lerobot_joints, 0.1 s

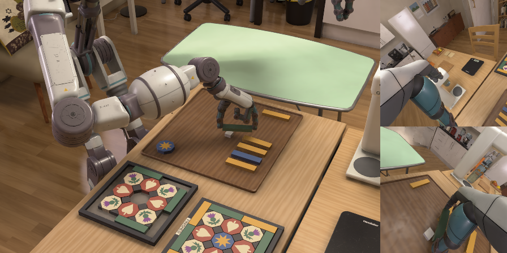R joints 81 23 -82 112 32 -69 46, 579 170 64, 1 0 -100, 73 68 0, 66, tips 21 -1 153, 22 116 154, 9 55 79. L joints 93 49 -31 106 58 -105 33, 740 326 499, 0 0 -100, -100 0 0, 119, tips 22 14 152, 30 -130 154, 6 -130 154. Torso joints 464. Camera 1594 -889 1135, -62 52 -59, 65 76 -1
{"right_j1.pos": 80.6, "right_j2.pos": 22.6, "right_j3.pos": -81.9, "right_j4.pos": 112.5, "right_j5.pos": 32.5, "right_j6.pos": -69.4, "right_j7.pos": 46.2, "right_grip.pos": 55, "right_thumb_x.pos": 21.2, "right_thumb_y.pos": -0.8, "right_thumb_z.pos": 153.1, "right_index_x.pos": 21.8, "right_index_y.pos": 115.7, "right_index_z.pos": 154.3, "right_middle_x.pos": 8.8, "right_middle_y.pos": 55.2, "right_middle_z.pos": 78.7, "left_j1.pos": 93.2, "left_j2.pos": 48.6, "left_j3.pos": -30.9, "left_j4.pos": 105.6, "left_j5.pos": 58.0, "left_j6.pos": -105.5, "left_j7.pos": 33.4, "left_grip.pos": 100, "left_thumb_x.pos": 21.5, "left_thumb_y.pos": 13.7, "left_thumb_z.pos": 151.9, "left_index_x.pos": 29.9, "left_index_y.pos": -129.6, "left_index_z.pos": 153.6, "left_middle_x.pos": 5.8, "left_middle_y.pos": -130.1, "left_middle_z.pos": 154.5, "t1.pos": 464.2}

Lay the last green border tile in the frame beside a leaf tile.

{"right_j1.pos": 81.9, "right_j2.pos": 30.2, "right_j3.pos": -82.4, "right_j4.pos": 115.8, "right_j5.pos": 39.3, "right_j6.pos": -63.0, "right_j7.pos": 37.5, "right_grip.pos": 42, "right_thumb_x.pos": 21.4, "right_thumb_y.pos": 11.0, "right_thumb_z.pos": 154.1, "right_index_x.pos": 21.4, "right_index_y.pos": 104.8, "right_index_z.pos": 155.3, "right_middle_x.pos": 8.9, "right_middle_y.pos": 55.3, "right_middle_z.pos": 78.6, "left_j1.pos": 93.2, "left_j2.pos": 48.6, "left_j3.pos": -30.9, "left_j4.pos": 105.6, "left_j5.pos": 58.0, "left_j6.pos": -105.5, "left_j7.pos": 33.4, "left_grip.pos": 100, "left_thumb_x.pos": 21.5, "left_thumb_y.pos": 13.7, "left_thumb_z.pos": 151.9, "left_index_x.pos": 29.9, "left_index_y.pos": -129.6, "left_index_z.pos": 153.6, "left_middle_x.pos": 5.8, "left_middle_y.pos": -130.1, "left_middle_z.pos": 154.5, "t1.pos": 464.4}
